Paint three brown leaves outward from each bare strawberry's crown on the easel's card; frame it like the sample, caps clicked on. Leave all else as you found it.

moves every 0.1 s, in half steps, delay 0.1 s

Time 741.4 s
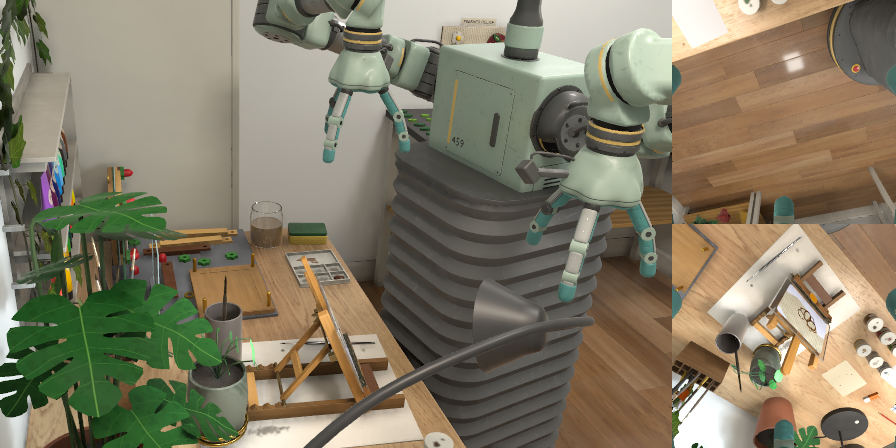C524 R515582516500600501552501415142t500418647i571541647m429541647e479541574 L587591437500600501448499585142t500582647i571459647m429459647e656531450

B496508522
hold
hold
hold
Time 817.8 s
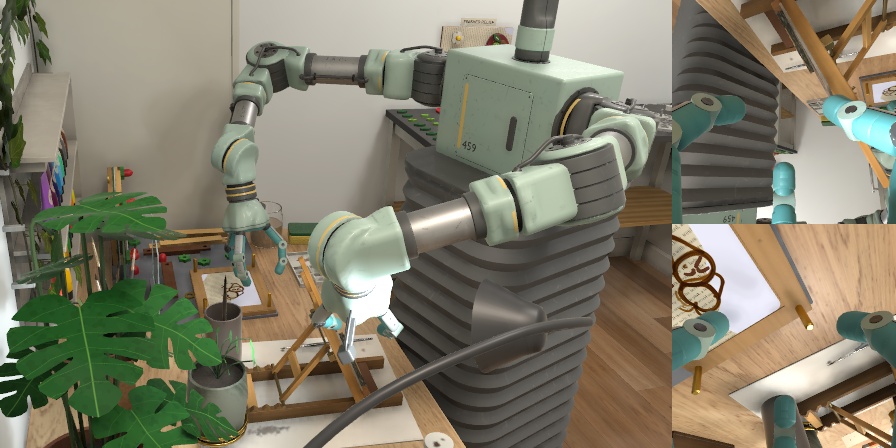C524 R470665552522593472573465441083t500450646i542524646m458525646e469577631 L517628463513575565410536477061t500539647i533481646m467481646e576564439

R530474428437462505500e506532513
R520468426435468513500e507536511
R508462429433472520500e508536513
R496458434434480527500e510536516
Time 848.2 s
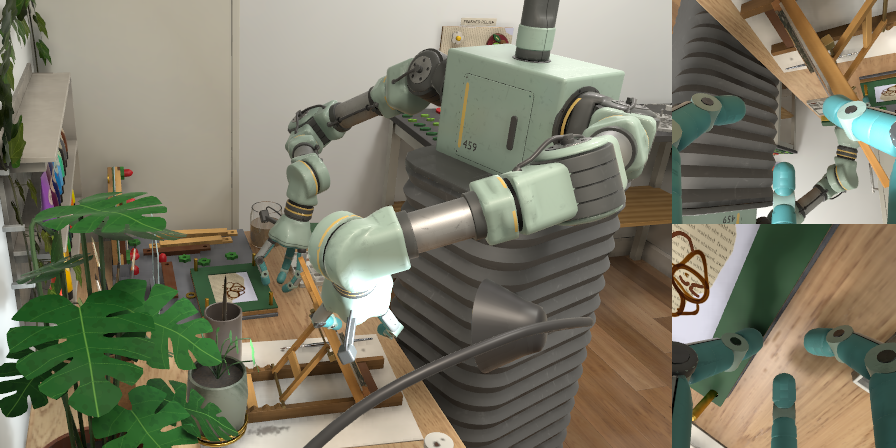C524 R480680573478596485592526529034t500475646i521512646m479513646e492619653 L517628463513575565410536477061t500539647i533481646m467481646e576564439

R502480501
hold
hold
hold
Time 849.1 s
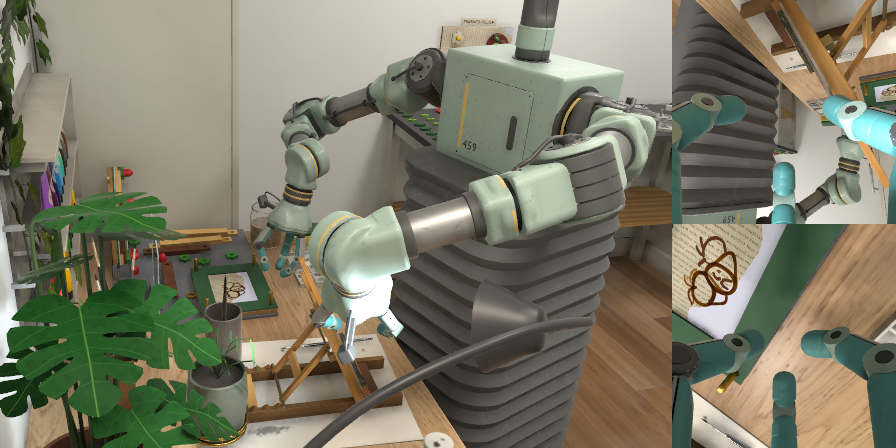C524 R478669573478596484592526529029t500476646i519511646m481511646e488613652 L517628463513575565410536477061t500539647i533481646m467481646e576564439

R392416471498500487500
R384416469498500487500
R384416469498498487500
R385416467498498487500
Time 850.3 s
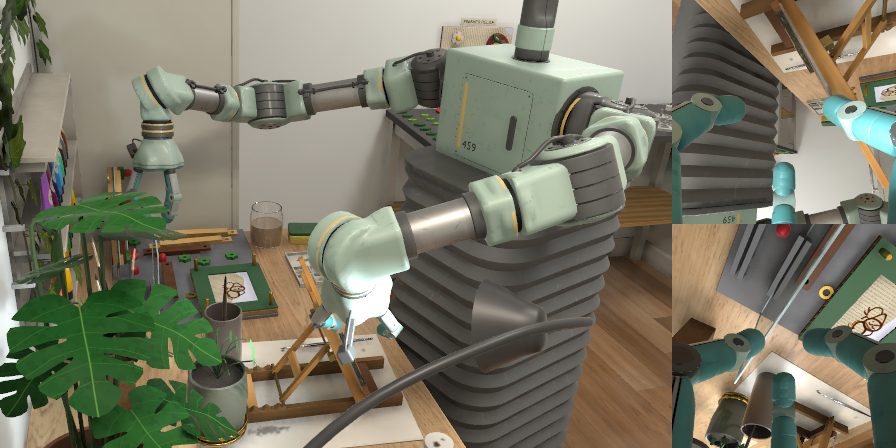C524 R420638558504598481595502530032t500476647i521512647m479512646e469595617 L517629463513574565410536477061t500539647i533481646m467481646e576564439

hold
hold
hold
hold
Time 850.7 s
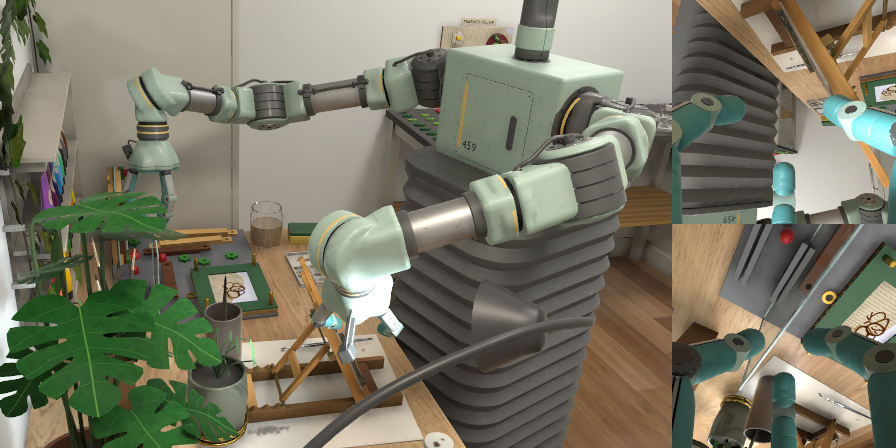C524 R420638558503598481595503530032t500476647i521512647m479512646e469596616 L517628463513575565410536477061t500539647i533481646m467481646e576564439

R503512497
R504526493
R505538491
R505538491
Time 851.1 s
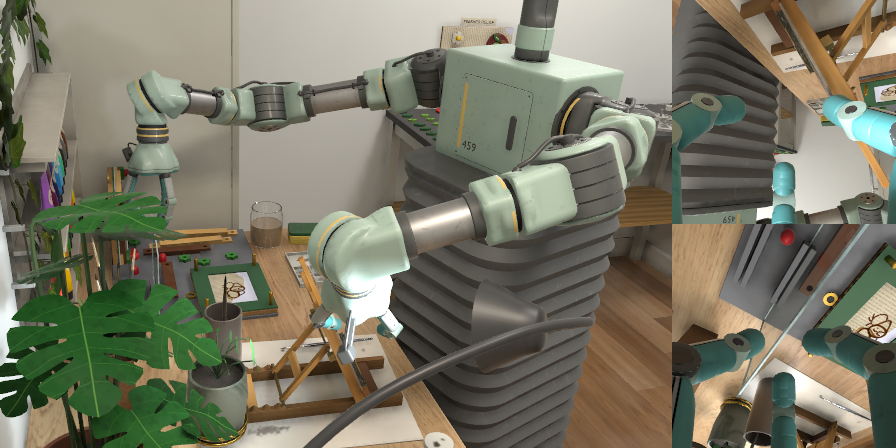C524 R419641558503598481595503530032t500476647i521512647m479512646e469597616 L517628463513574565410536477061t500539647i533481646m467481646e576564439

R504540493
R504536493500500500500
R504524495
R505510497
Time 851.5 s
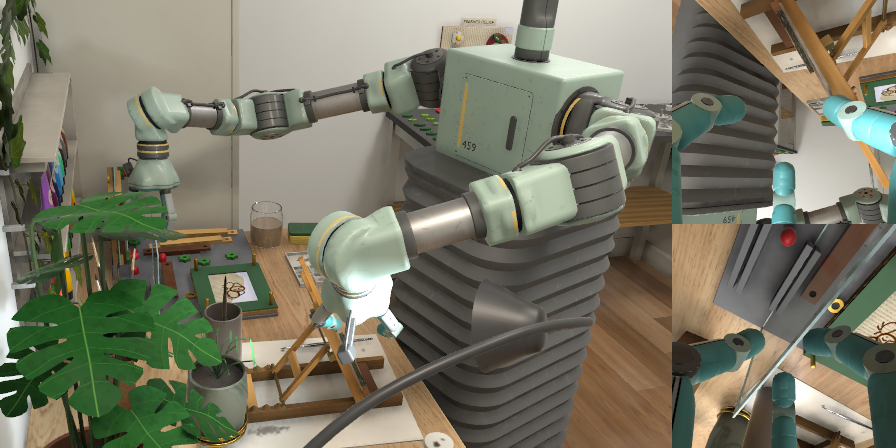C524 R420648556503598481595502530032t500476647i521512647m479512646e470601614 L517628463513574565410536477061t500539647i533481646m467481646e576564439

hold
hold
hold
hold
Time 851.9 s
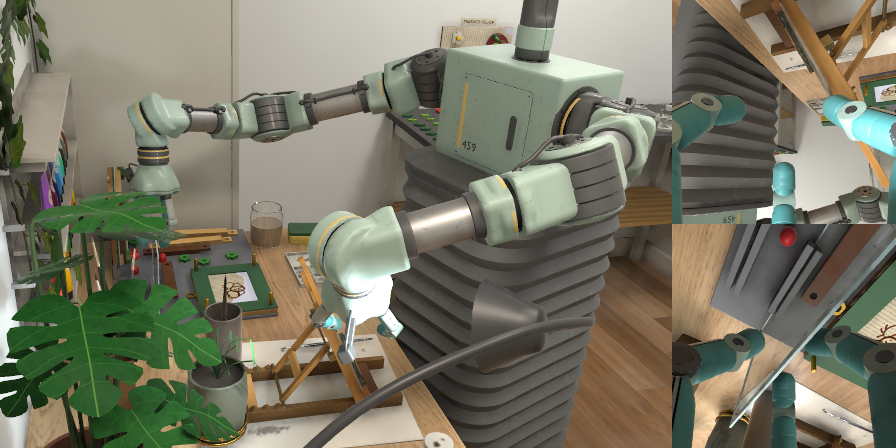C524 R420650556504598481595502530032t500476647i521512647m479512646e470602614 L517628463513574565410536477061t500539647i533481646m467481646e576564439

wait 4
Rt500506500i496498500m504498500
hold
Rt500506500i496498500m504498500
Rt500506500i496498500m504498500
Rt500506500i496498500m504498500
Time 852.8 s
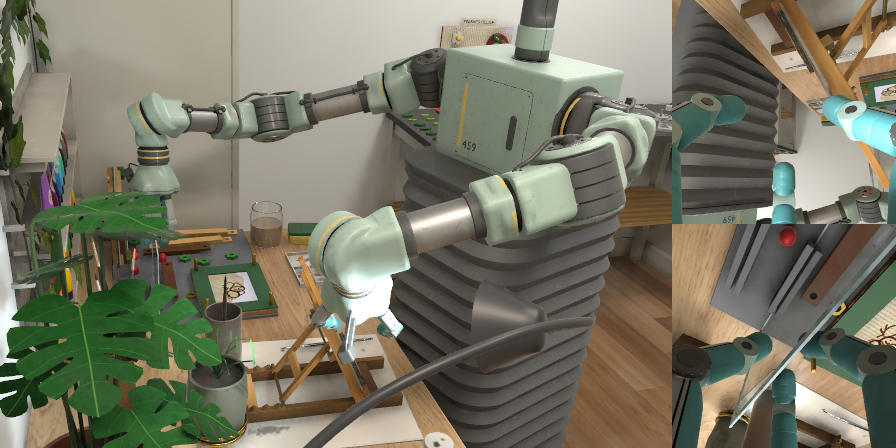C524 R420650556504598481595502530022t500482647i517510647m483510647e470602614 L517628463513574565410536477061t500539647i533481646m467481646e576564439

Rt500506500i496497500m504497500
Rt500506500i495497500m504497500
Rt500506500i495497500m504497500
Rt500506500i495497500m505498500
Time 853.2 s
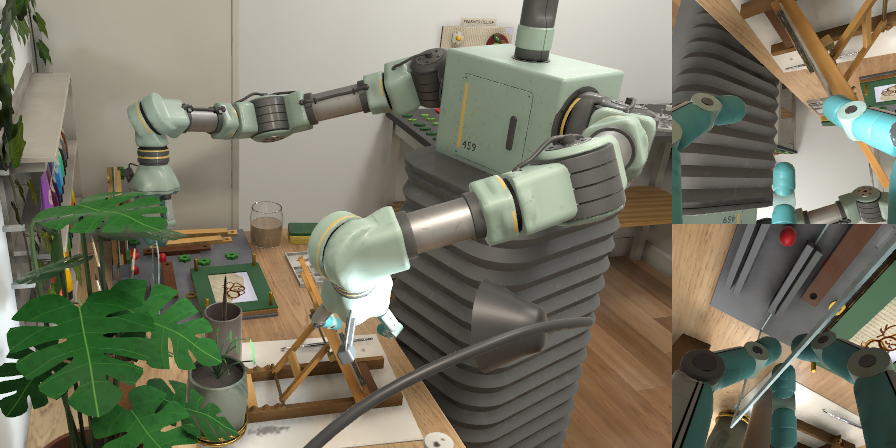C524 R420650556504598481595502530010t500490647i512507647m487507647e470602614 L517628463513574565410536477061t500539647i533481646m467481646e576564439

Rt500501500i499500500m505497500
Rt500500499m505497499
R504496501m506496499
Rt500508496i492495496m508495495
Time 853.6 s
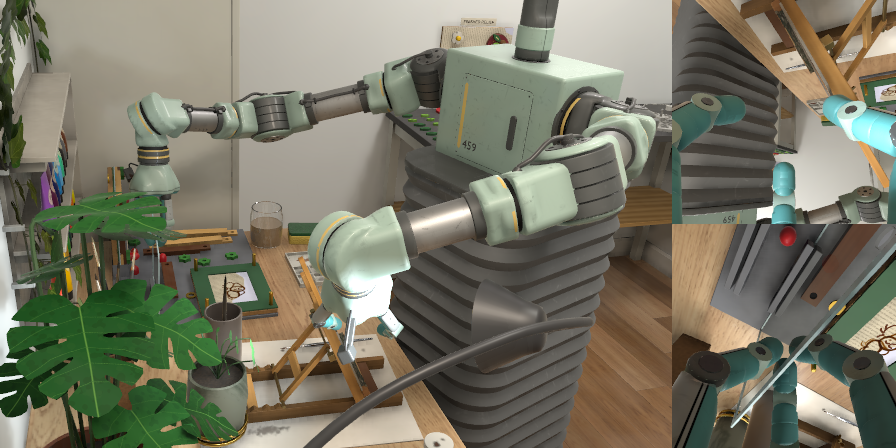C524 R420650556503598481595502530006t500490648i511507647m491506647e470602614 L517628463513574565410536477061t500539647i533481646m467481646e576564439

Rt500521489i478486485m521487484
Rt500530479i468480471m531480470
Rt500532476i467479467m533478465
Rm532478466
hold
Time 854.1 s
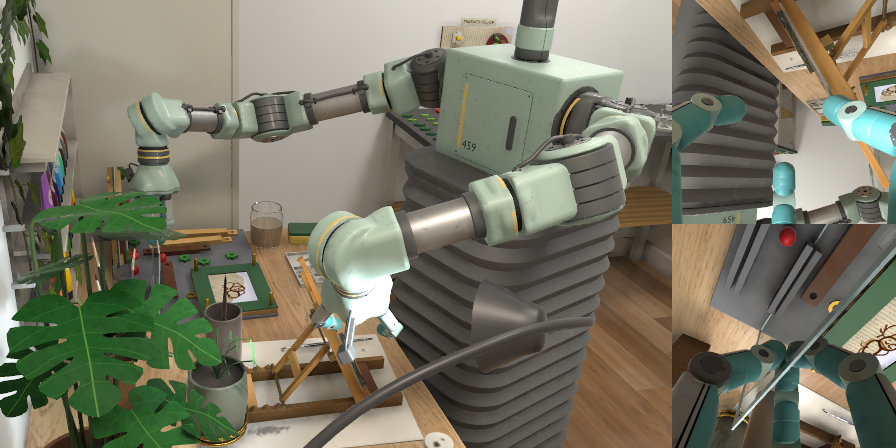C524 R420650556503598481595502530000t500494646i506505645m496505645e470602614 L517628463513574565410536477061t500539647i533481646m467481646e576564439

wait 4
R504486499
R504470499
R504454501
R506448502499500502500
R515458507497500510500m531477467
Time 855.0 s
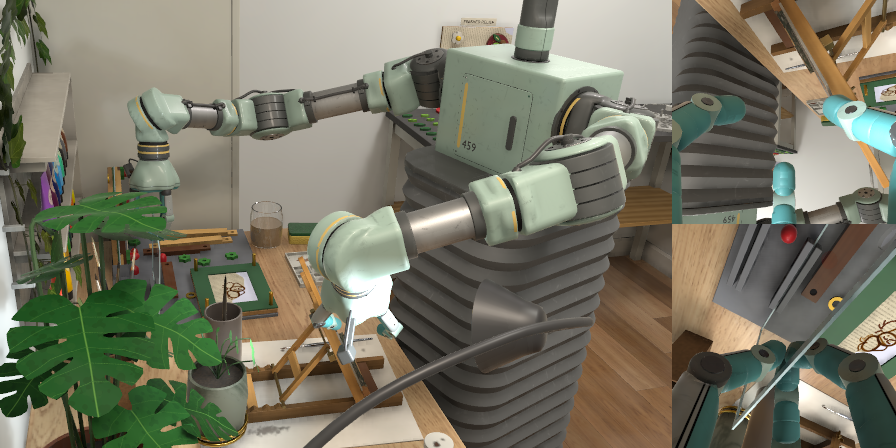C524 R420646556503598481595503530000t500494646i506505645m496505645e470600614 L517628463513574565410536477061t500539647i533481646m467481646e576564439

R530472510493500523500
R546486515489500534500m532479466
R557496518486500542500
R561500520486500544500
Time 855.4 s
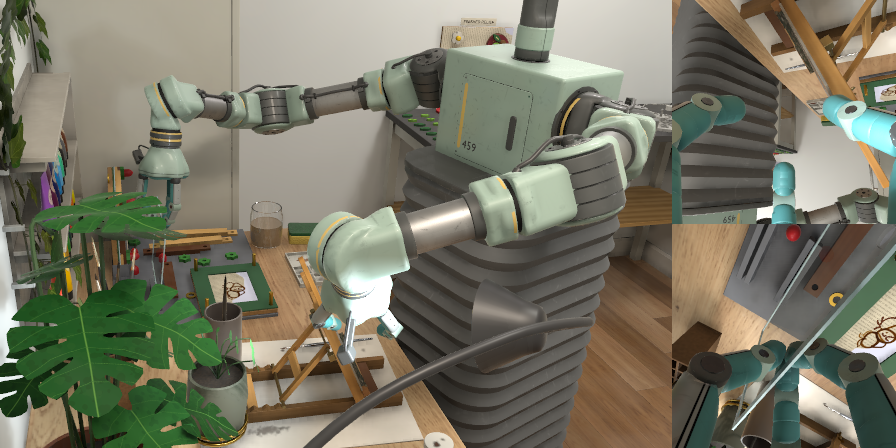C524 R423641557492597478594514530000t500494646i506505645m496505645e471600624 L517629463513574565410536477061t500539647i533481646m467481646e576564439

R561500520486500544500
R560500517486500544500e544534577
R560502517486498544500
R560504517486498544500
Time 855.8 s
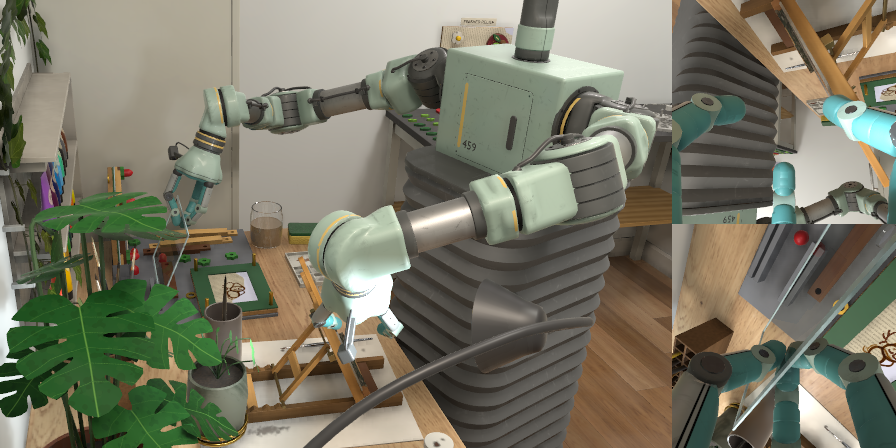C524 R433641560467590470587541527000t500494646i506505645m496505645e479606641 L517628463513575565410536477061t500539647i533481646m467481646e576564439

R560504517485498546500
R558508517485500546500
R554518515485500546500
R549526516485500546500
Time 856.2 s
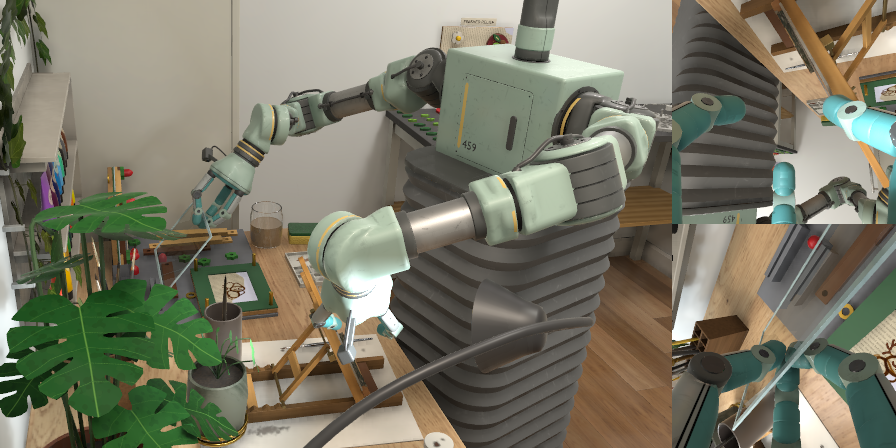C524 R442642563445575463572565523000t500494646i506505645m496505645e488610653 L517628463513574565410536477061t500539647i533481646m467481646e576564439

R548536515485500546500
R548542515485500546500
R546544513485500546500
R546544515485500546500
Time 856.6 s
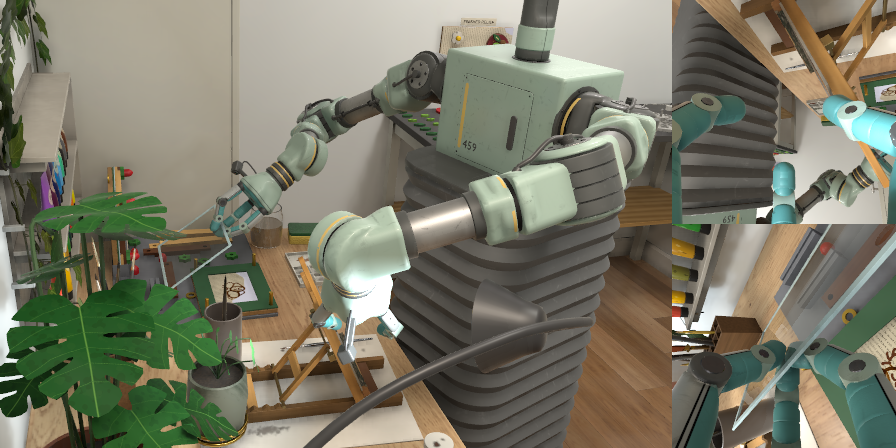C524 R450648566427554457552584516000t500494646i506505645m496505645e499618661 L517628463513574565410536477061t500539647i533481646m467481646e576564439

R546544515487500548500
R551548517488500544500
R562552518490500537500
R574558520491500527500
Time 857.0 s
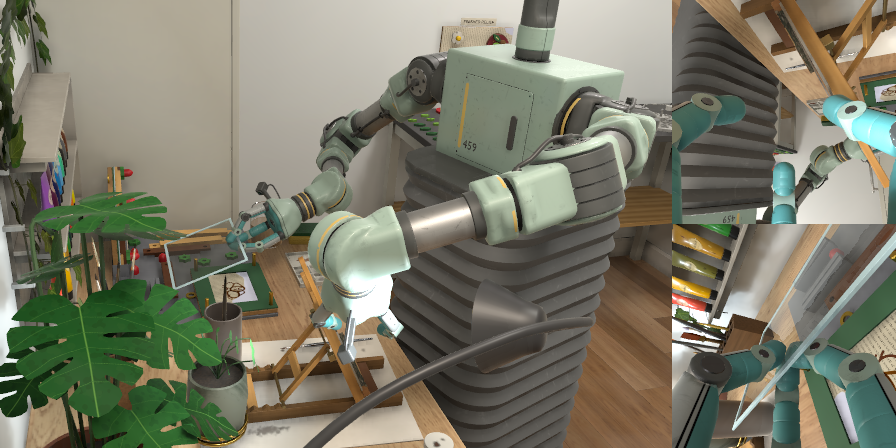C524 R457656568416529453528596509000t500494646i506505645m496505645e514629665 L517628463513574565410536477061t500539647i533481646m467481646e576564439

R581562522493498521500
R570552518495498515500
R544530512
hold
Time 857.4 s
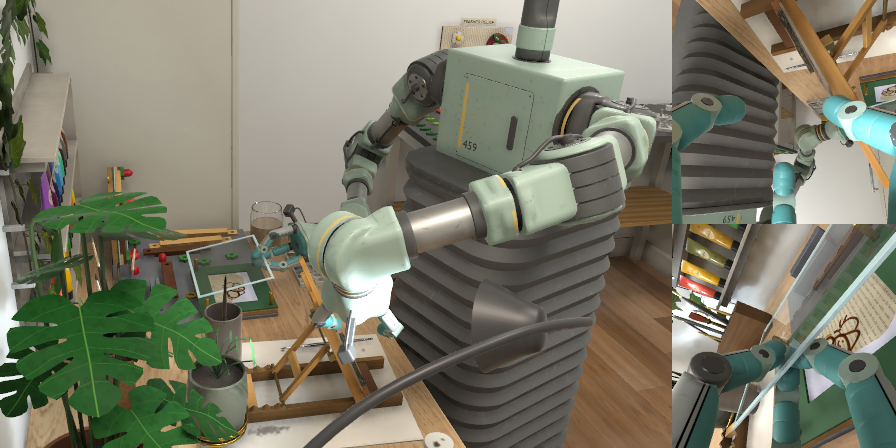C524 R470667572414515452515599505000t500494646i506505645m496505645e528636667 L517628463513574565410536477061t500539647i533481646m467481646e576564440

hold
hold
hold
hold
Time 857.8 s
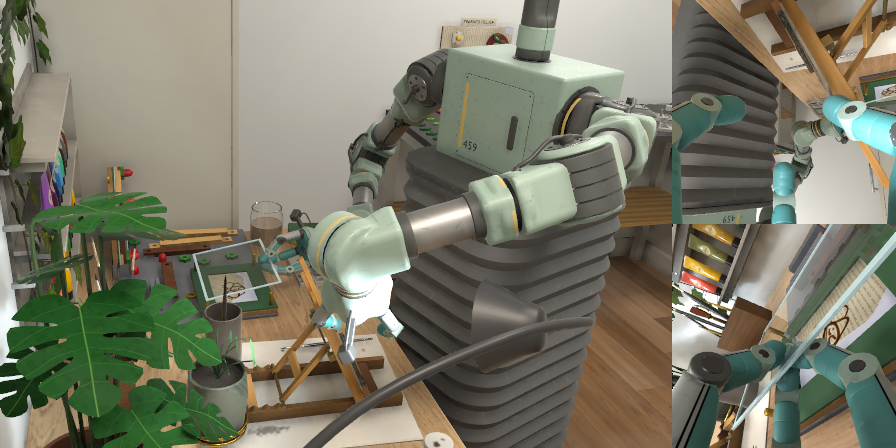C524 R472668572414514452514599504000t500494646i506505645m496505645e530636667 L517629463513574565410536477061t500539647i533481646m467481646e576564440

hold
R499496502
hold
hold
hold
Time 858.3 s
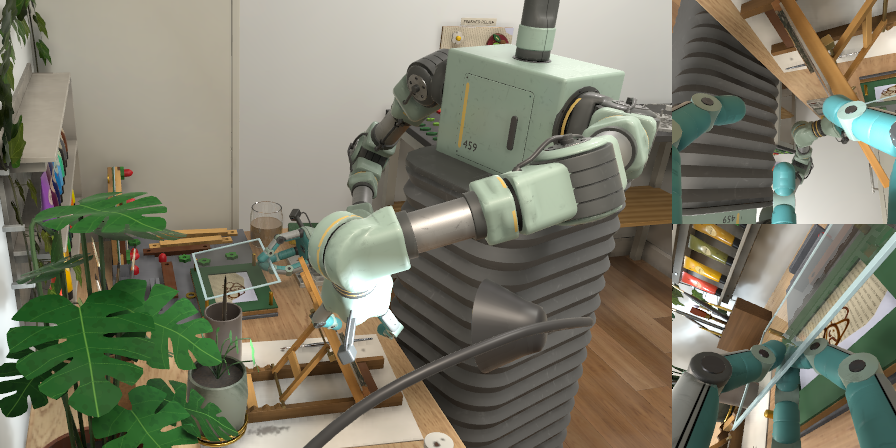C524 R472668572414514452514599504000t500494646i506505645m496505645e530636667 L517628463513574565410536477061t500539647i533481646m467481646e576564440

hold
R499506497498502506500
R497514497495502509500
R496520494494502511500
R497518495494500511500
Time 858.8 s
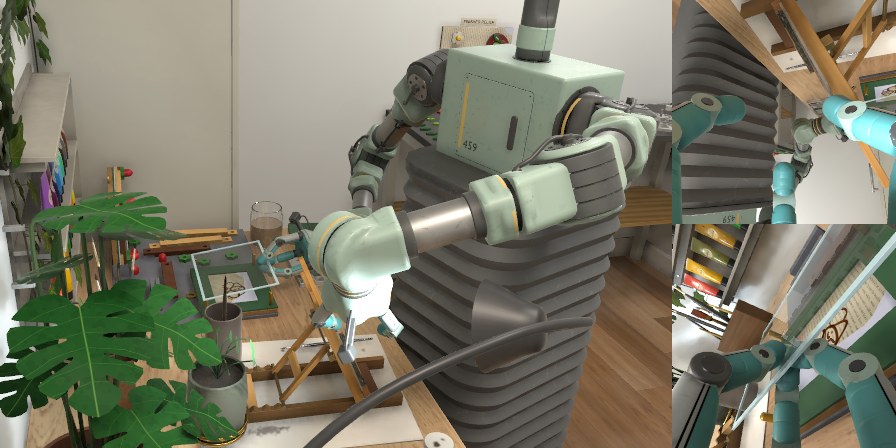C524 R471670572413510452510599503000t500494646i506505645m496505645e530638666 L517628463513575565410536477061t500539647i533481646m467481646e576564440

R499516497
R500514500
R502510501
R502510501501502498500
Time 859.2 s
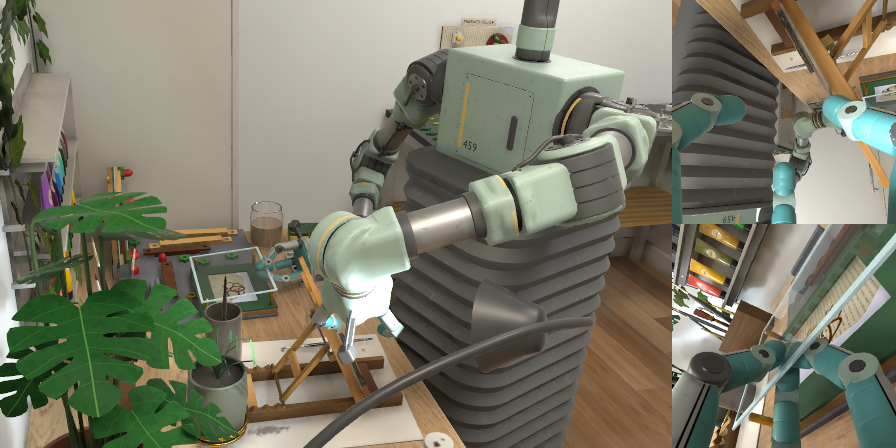C524 R471673571413506452507600501000t500494646i506505645m496505645e532640663 L517628463513574565410536477061t500539647i533481646m467481646e576564440

R502508501
R502506501501500496500
R502504501501500496500
R502504501502500494500
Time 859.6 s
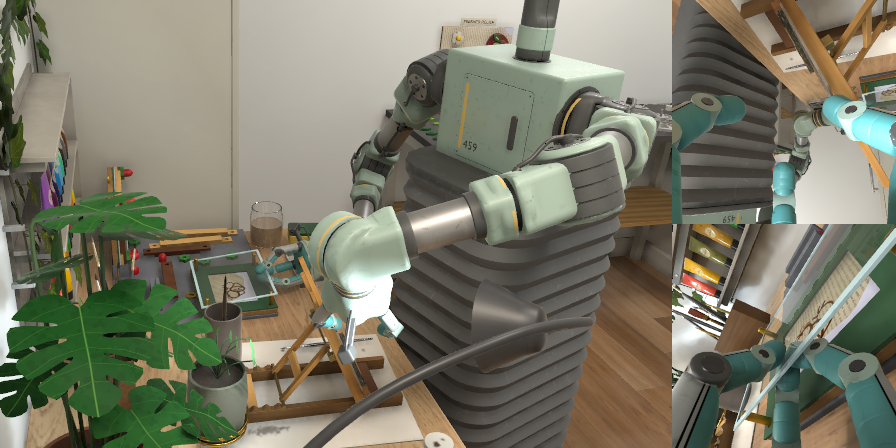C524 R471675571412508452508600501000t500494646i506505645m496505645e532641663 L517628463513574565410536477061t500539647i533481646m467481646e576564440

R502504501502500494500
R502502501502500494500
hold
hold
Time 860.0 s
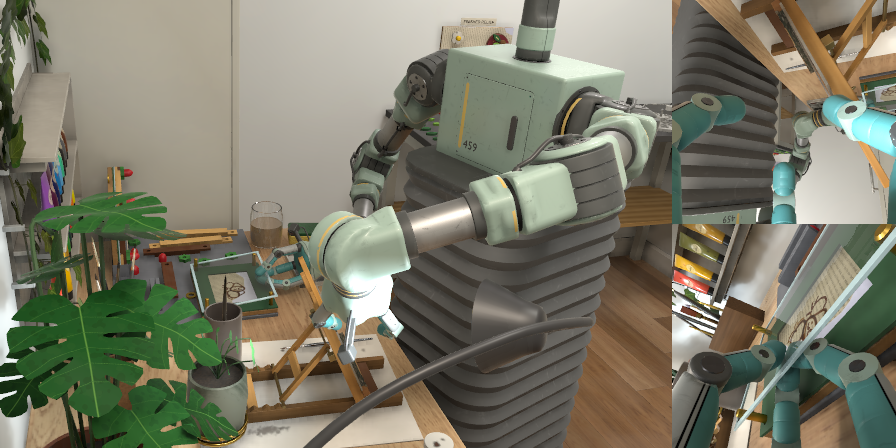C524 R471676571413512453512599502000t500494646i506505645m496505645e532641663 L517628463513574565410536477061t500539647i533481646m467481646e576564440

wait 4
R502500501
hold
hold
Ri468480467
Rt500530477
hold
Rt500517490i481488486m519488485
Rt500500501i499500500m501500500
Rt500499500i501501500m499501500
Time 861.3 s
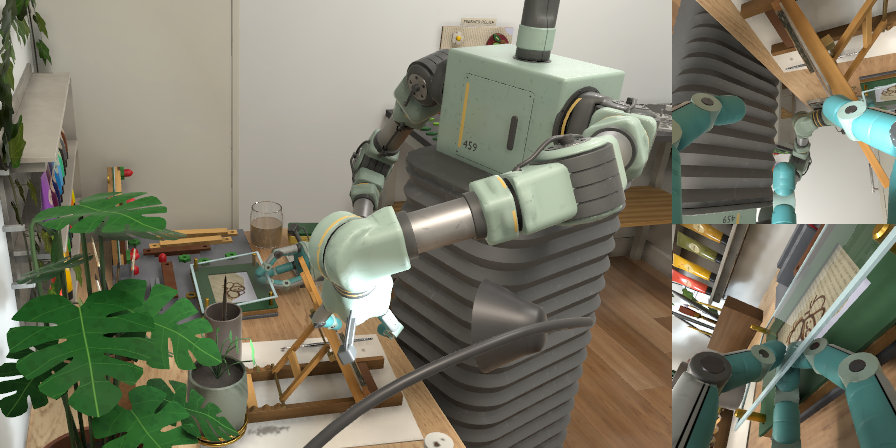C524 R471676571413512453512599503000t500493646i506505645m496505645e532641663 L517628463513574565410536477061t500539647i533481646m467481646e576564440

Rt500498500i502501500m498501500
Rt500497499i503502499m497501499
Rt500492499i508504500m493503500
Rt500483499i517509500m487506500
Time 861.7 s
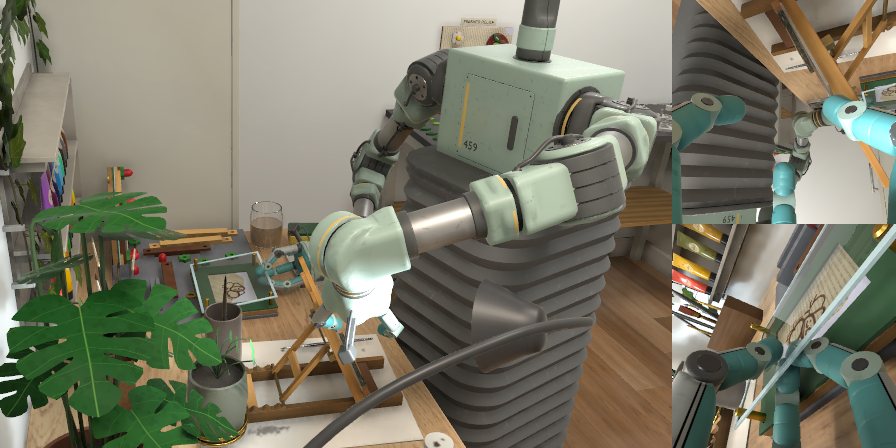C524 R471676571413512453512599503004t500490647i507506645m493507646e532641663 L517628463513574565410536477061t500539647i533481646m467481646e576564440

Rt500487500i520511501m487505501
Ri521511502
Ri520512503
Ri519512503m498500500
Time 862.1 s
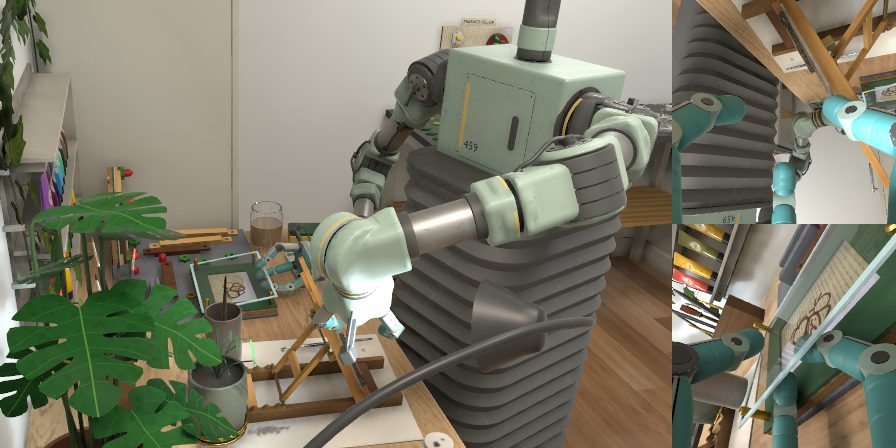C524 R471675570413512453512599503028t500475646i516508643m480512646e532641663 L518629463513574566410536477061t500539647i533481646m467481646e576564440

Ri517513503
R498504508502500492500i516514503
R499504508507502477500i514514504
R504502508514502463500
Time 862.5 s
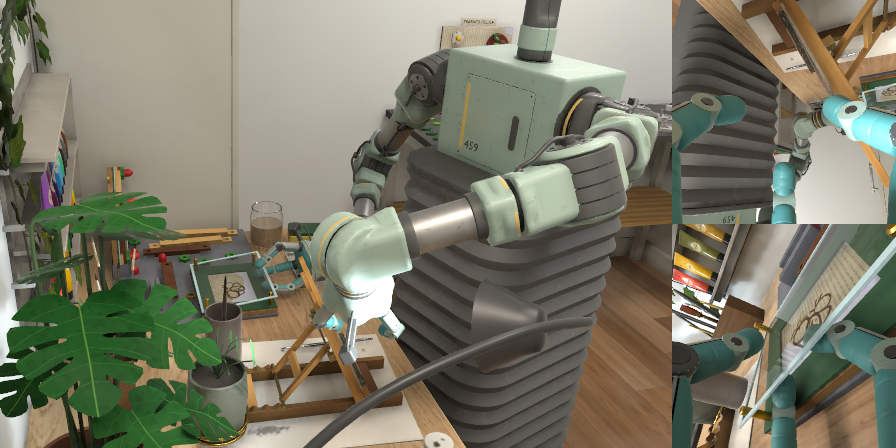C524 R471675571413513453513599504035t500475646i525509644m478512646e532641663 L518628463513574566410536477061t500539647i533481646m467481646e576564440

R510502507515502454500
R517500507517502453500i507512502
R520500509515504452500i504511502
R521500507517504453500i501510501
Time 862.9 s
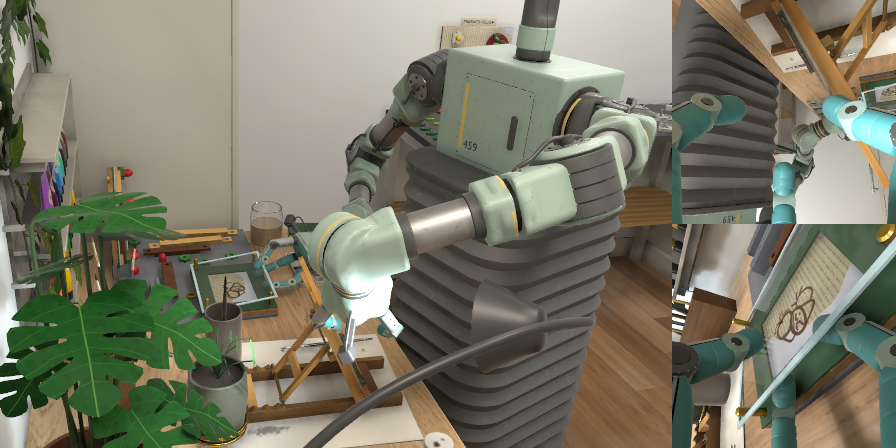C524 R472675572418537457535593512041t500475646i533512647m478512646e527637665 L517629463513574565410536477061t500539647i533481646m467481646e576564440

R519498506517504453500i498509501
R517498506518502451500i496509501
R517496506518502451500i495509501
R515492505518504451500i494509501
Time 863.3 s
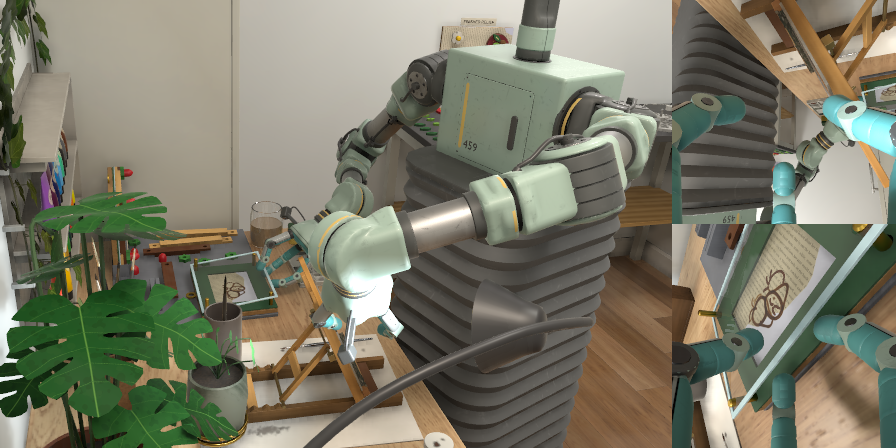C524 R475676573430562464559578520040t500475646i532513647m478512646e521634665 L517628463513574565410536477061t500539647i533481646m467481646e576564440

R510486503519504454500i493497499
R506482502519504456500i494492498
R504482499519502454500i495492498
R503482499517502453500
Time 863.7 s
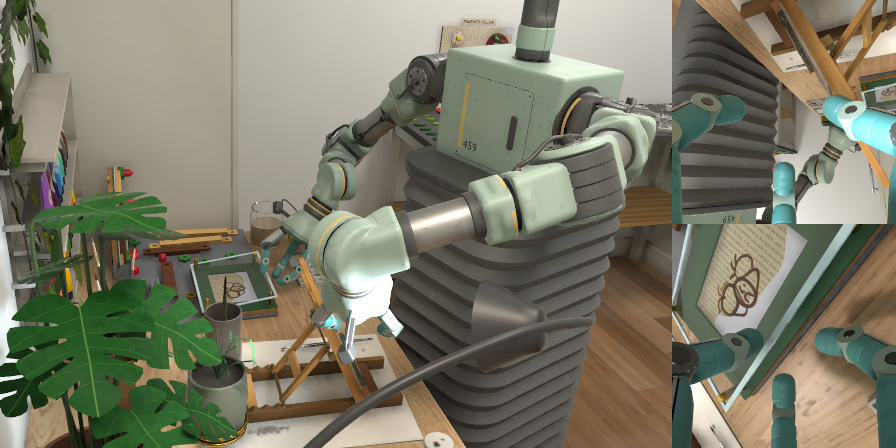C524 R477675574450583473579556526037t500475646i524517648m478512646e512632660 L517628463513575565410536477061t500539647i533481646m467481646e576564440

R503484499519502454500i499498500
R502486501514502463500
R504490501509502478500
R504494501503500490500
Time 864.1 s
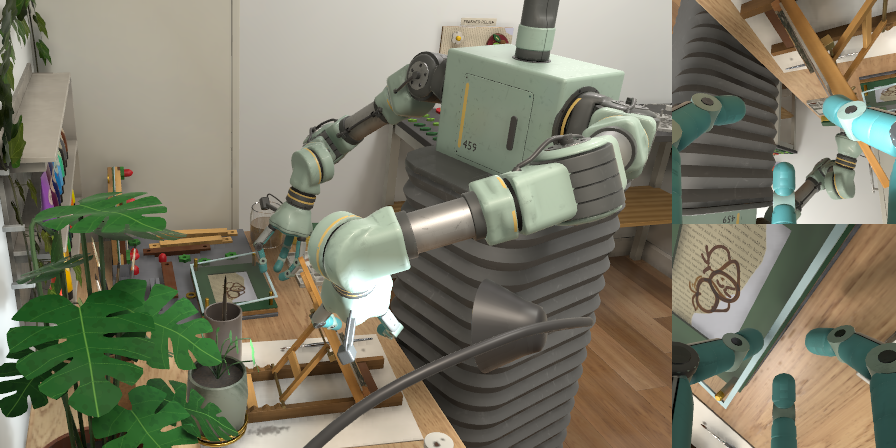C524 R478673574474595483591530530034t500475646i522513647m478512646e500628653 L517629463513574565410536477061t500539647i533481646m467481646e576564439

hold
hold
hold
R501506498
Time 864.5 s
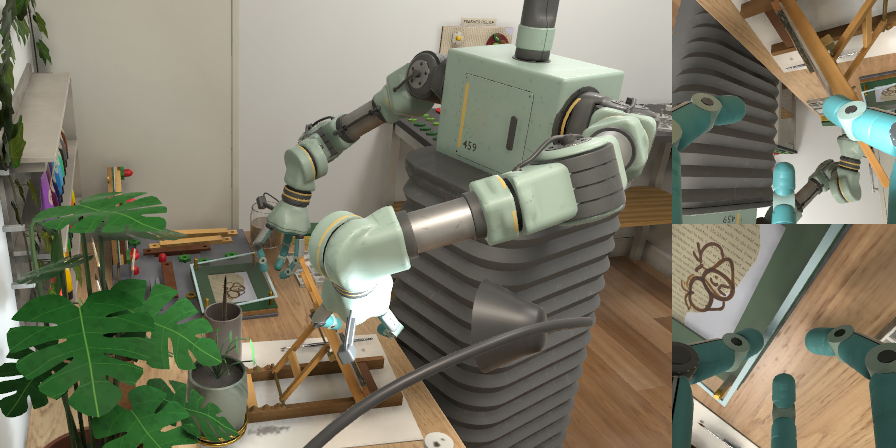C524 R478672574478596485592526530034t500475646i522513647m478512646e499627652 L517628463513575565410536477061t500539647i533481646m467481646e576564439

R501514498
R501520498
R500518500
R502512501
